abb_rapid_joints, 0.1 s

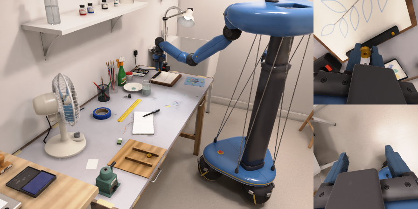R joints 34 -9 139 0 -105 22, 365 -410 861, 36 -24 -90, -80 -57 -16, 80. L joints 29 41 68 0 -108 154, 590 493 842, 1 0 -100, -4 100 0, 23. Torso joints 584. Base. Camera -1328 1287 1660, 81 -33 -48, -37 -93 2
T_ROB_R: MoveAbsJ [34.4,-8.7,139.2,0.0,-104.8,22.1], vmax, fine, tool0;
T_ROB_R: g_MoveTo 79.8;
T_ROB_L: MoveAbsJ [28.7,40.9,67.9,0.3,-108.2,153.5], vmax, fine, tool0;
T_ROB_L: g_MoveTo 22.6;
Set_torso [584.1];
Set_base [0.0,0.0,0.0];

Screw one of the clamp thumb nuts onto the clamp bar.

T_ROB_R: MoveAbsJ [34.4,-8.7,139.2,0.1,-104.8,22.1], vmax, fine, tool0;
T_ROB_L: MoveAbsJ [25.8,43.2,62.7,0.3,-105.5,159.3], vmax, fine, tool0;
T_ROB_L: g_MoveTo 0.0;
